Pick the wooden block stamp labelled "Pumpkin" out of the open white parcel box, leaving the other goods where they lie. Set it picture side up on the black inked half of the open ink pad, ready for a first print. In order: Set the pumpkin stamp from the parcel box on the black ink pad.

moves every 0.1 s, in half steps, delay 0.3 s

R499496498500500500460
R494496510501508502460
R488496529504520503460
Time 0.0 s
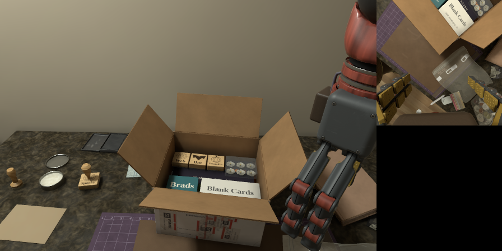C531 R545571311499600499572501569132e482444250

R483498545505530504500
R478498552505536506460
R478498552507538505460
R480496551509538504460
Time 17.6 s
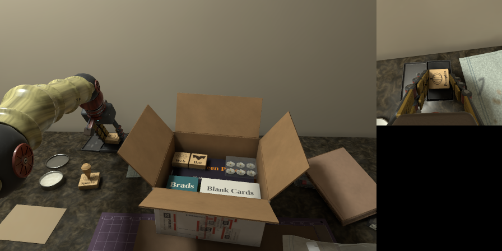C531 R428636451505589545599500489058e430555316

R500484491
R500462491
R501434488
R500412479
R501402468
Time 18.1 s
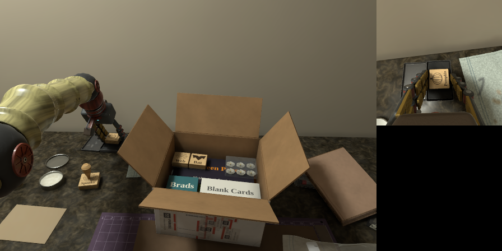C531 R428635451505589545599500489058e430554316

R503402453
R504418448
R504436455
R502460470
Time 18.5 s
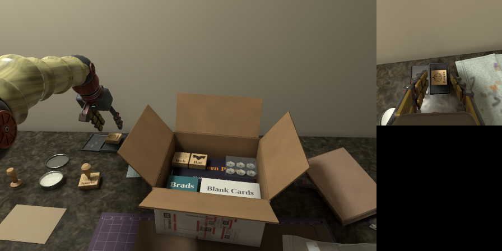C531 R428617447505589546599500489058e430531311

R500482487
hold
hold
hold
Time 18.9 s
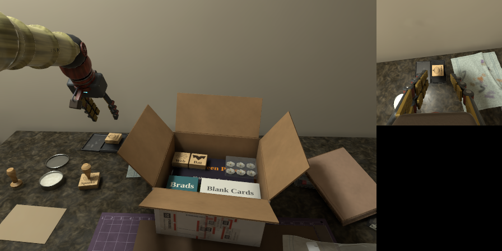C531 R428605439505589546599500489058e430519305

hold
hold
R501494497
R499494498
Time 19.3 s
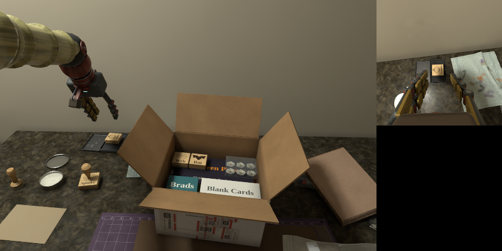C531 R428606440505589545599500489058e430519305

hold
hold
hold
hold
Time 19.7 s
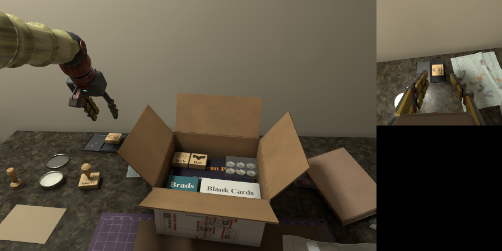C531 R428605440505589545599500489058e430520306

hold
hold
hold
hold
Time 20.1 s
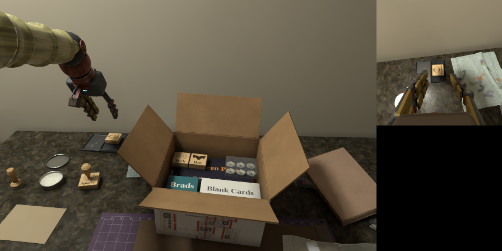C531 R428605440505589545599500489058e430520306

hold
hold
hold
hold
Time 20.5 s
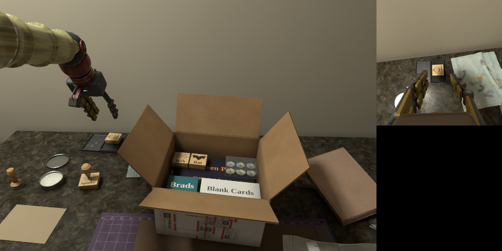C531 R428605440505589545599500489058e430520306

done
